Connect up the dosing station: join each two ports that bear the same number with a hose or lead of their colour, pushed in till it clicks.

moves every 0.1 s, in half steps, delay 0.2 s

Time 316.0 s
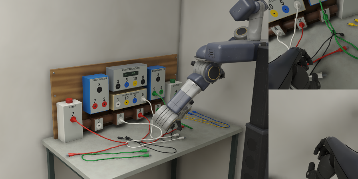C515 R631620752529584547575450544013t517527606i517567607m506543574r490540566l479539559e658548724 L562684699526593525570500429014t517473607i517433608m506456574r490459566l479461560e534626596

L526520464512542486500e463436479
L525522461511542483500
L524524465507536485500
L518528476503524490500
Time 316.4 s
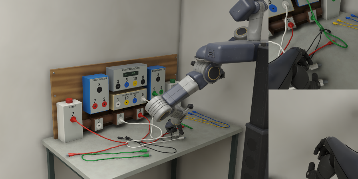C515 R631620752529583547574450544013t517527606i517567607m506543574r490540566l479539559e658548724 L567688692541588523548500412014t517473607i517433608m506456574r490459566l479461560e526613593

L512528486502512494500t500496500i500505500
L506524492t500495500i501506500
L504516495500502500500
Li501506500
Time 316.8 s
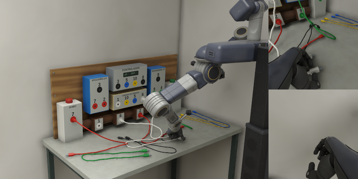C515 R631620752529584547574450544013t517527606i517567607m506543574r490540566l479539559e658548724 L570694689548585519538500407009t517470607i518436608m506456574r490459566l479461560e526612593

L504502498t500500499i500506500
Lt500504499i500506499
Lt501495497i501507496
Lt502481491i504517488m500500498r500500498l500499498
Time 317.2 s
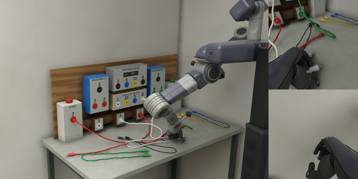C515 R631620752529583547574450544013t517527606i517567607m506543574r490540566l479539559e658548724 L570695689548586519537500407006t517470606i518442609m506456573r490459566l479461560e526613593

Lt504471484i506523481m500500497r500500497l501500497
Lt504470481i506525479m500500497l501499497
Lt504470480m500500497r500500497l501499497
Li507527479m500500497r500500497
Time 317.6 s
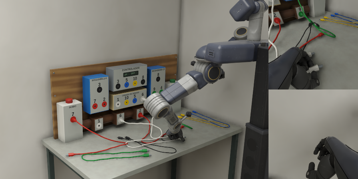C515 R631620752529583547574450544013t517527606i517567607m506543574r490540566l479539559e658548724 L570695689548586519537500407002t518467606i519443607m506456571r490459563l479461557e526613593

Li507527478m500500497l500500498
Lt504471479i507528477m500500497r500500497l500500498
hold
Lm500500497r500499497l500499498
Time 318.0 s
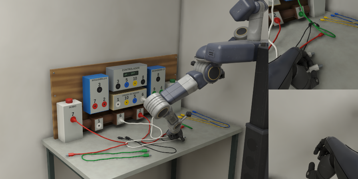C515 R631620752529583547574450544013t517527606i517567607m506543574r490540566l479539559e658548724 L570695688548586519537500407002t518466606i518442608m506456567r490459560l479460554e526613593

hold
hold
L503498500m500499498r499499498l500499498
L503490500
L503478500t504473480i507528478
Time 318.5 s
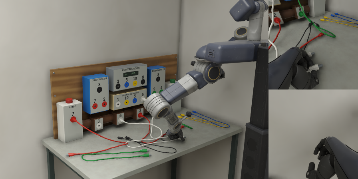C515 R631620752529583547574450544013t517527606i517567607m506543574r490540566l479539559e658548724 L570695688548586519537500407002t518465606i518442608m507456564r490458557l478459552e526613593

L501456498t504476484i506525482m500499498r500499499l500499499
L497438500502498501500t503480488i505522486m500499497r500499498l500499498
L486428504500488503500t502484491i504518490
L471428507498478506500t501486492i503516491m500500499r500499499
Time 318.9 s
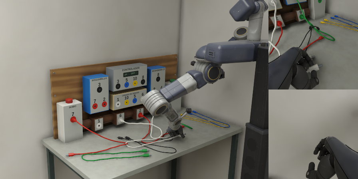C515 R631620752529583547574450544013t517527606i517567607m506543574r490540566l479539559e658548724 L570687689548586519537500407003t518466606i518442608m507454561r490457555l478457550e523607593

L450436512497466510500m500501501r500499501l500501501e502482486
L432446521495454512500e509506489
L421454525494446513500t502484491i503518489m500500502r500500501e509524505
L418458525491442516500t503481488i504521486l501500501e503536524
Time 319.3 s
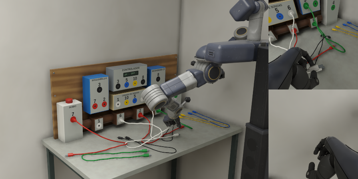C515 R631620752529583547574450544013t517527606i517567607m506543574r490540566l479539559e658548724 L558673692536589528559501420003t517466606i519442609m507455561r490456555l477458550e523603589

L421460525490444515500t503478486i504523484m500500501
L434466522491452511500t504475483i506525481
L452476517494464508500t504473481i507527479
L471484509496478505500t504470478i507528476
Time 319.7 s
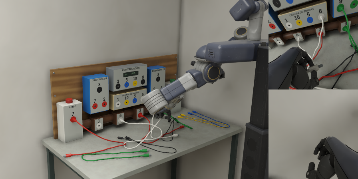C515 R631620752529583547574450544013t517527606i517567607m506543574r490540566l479539559e658548724 L540664697515594532586503449003t518466606i518442608m507455562r490457556l478458551e523610596

L486492504497490503500t504472480i507527478
L497496500499496502500t503476484i506525482m500500499r500500499l500500499
Lt502480487i505522485m500499498r500499498l500499498
Lt502484491i504518489
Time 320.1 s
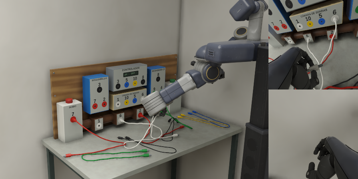C515 R631620752529583547574450544013t517527606i517567607m506543574r490540566l479539559e658548724 L536663699510595531591504458002t518466606i518442608m507455562r490457556l478458551e523612599

Lt501486492i503516490l501500500 B501501501
Lm500501501r500500501l500501501 B506506510
B515515526
B526525543
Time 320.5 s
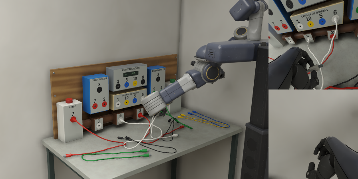C515 R629620752528584547574450544013t517527606i517567607m506543574r490540566l479539559e655548725 L535662698509595531591504460003t518466606i519442609m507454561r490456554l478458549e522612599

B533533555
B537538561
B536538561
B532533555
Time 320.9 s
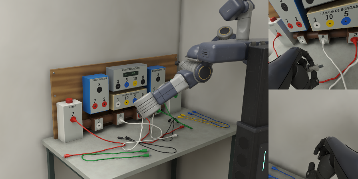C515 R591620756521584551566450556013t517527606i517567607m506543574r490540566l479539559e622548733 L506663688505595532597504474003t518466607i520442609m507455562r490456555l477458550e510612588

L511494493 B524524542
B514514525
hold
hold
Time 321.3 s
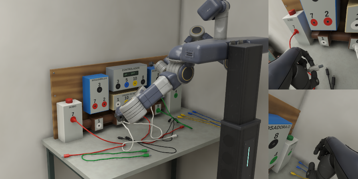C515 R559620753515583553558449563013t517527606i517567607m506543574r490540566l479539559e593548735 L483663675501595533599503487003t518466606i520442609m507455562r490456555l477458550e501612576

hold
hold
hold
hold
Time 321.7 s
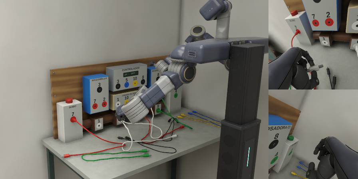C515 R561620754514584553559450563013t517527606i517567607m506543574r490540566l479539559e594548735 L486662675500595532599504487003t518466606i520442609m507455562r490456555l477458550e501612577

hold
hold
hold
hold
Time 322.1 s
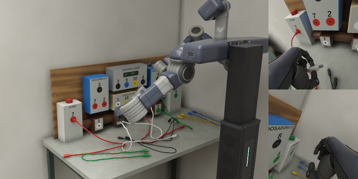C515 R560620753514583553558449564013t517527606i517567607m506543574r490540566l479539559e593548735 L484663675500595532599504487003t518466606i520442609m507455562r490456555l477458550e501612577

L500500500500498500500t502485492m500500501r499501500l501500501
L493506502502492501500
L488512508502484501500
L477522515503470503500
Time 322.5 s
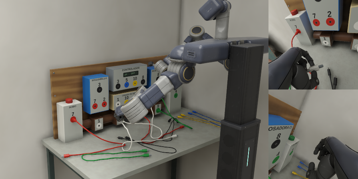C515 R560620753514583553558450564013t517527606i517567607m506543574r490540566l479539559e593548735 L484663675499594533599504490003t518467607i520442609m507455562r490457555l478458551e501613577

L467532520506456502500
L458540525506448505500e510564574
L453544528508442506500e510558587
L451546529506442508500t502483491i502518488e510550593
